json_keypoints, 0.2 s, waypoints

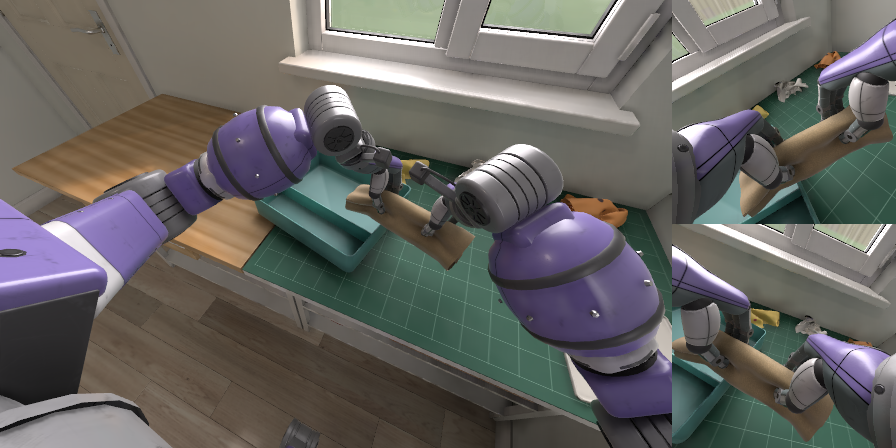R 502 24 138, -5 22 -97, 99 -10 -7, 8, tips 16 37 122, 21 60 125, 4 59 125, -13 66 121. L 520 119 137, -12 -19 -97, -97 24 7, 11, tips 16 -35 123, 22 -62 125, 4 -61 124, -13 -65 121. Base. Head 28 50. Camera 155 36 508, 57 30 -77, 47 -88 0
{"right": {"points": [508.0, -2.8, 254.5, 488.4, 25.3, 138.6, 516.3, 22.6, 136.6], "thumb": [16.2, 36.6, 122.3], "index": [20.6, 60.1, 125.5], "middle": [3.6, 59.2, 124.6], "ring": [-12.7, 65.7, 120.6]}, "left": {"points": [533.4, 142.1, 254.1, 504.5, 122.9, 138.1, 534.6, 115.4, 136.0], "thumb": [15.9, -34.9, 123.1], "index": [21.6, -61.6, 124.9], "middle": [3.7, -60.5, 124.2], "ring": [-12.5, -65.0, 120.7]}, "base": [0.0, 0.0, 0.000], "head": [0.488, 0.873]}

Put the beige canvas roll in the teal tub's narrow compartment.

{"right": {"points": [507.9, -3.1, 254.7, 492.3, 24.6, 138.5, 512.2, 22.7, 137.1], "thumb": [16.9, 46.6, 119.2], "index": [20.6, 51.0, 122.8], "middle": [3.9, 55.3, 123.0], "ring": [-12.8, 66.1, 120.5]}, "left": {"points": [533.3, 142.1, 254.4, 509.8, 121.5, 138.1, 529.2, 116.7, 136.7], "thumb": [16.8, -47.1, 119.1], "index": [21.0, -53.0, 122.0], "middle": [3.8, -56.7, 122.8], "ring": [-12.5, -65.2, 120.6]}, "base": [-0.9, 9.4, 0.000], "head": [0.486, 0.873]}
